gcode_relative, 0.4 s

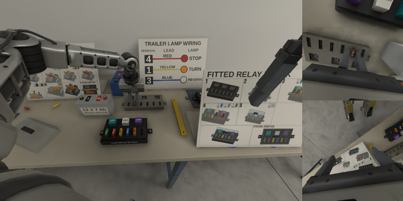R 308 -147 326, 0 0 -100, 0 100 0, 110. L 489 259 51, 0 0 -100, -39 92 0, 19. Base. Camera 118 29 447, 69 25 -68, 35 -94 0

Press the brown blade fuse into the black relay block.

T2 G91 G1 X0.5 Y0.3 Z-10.4
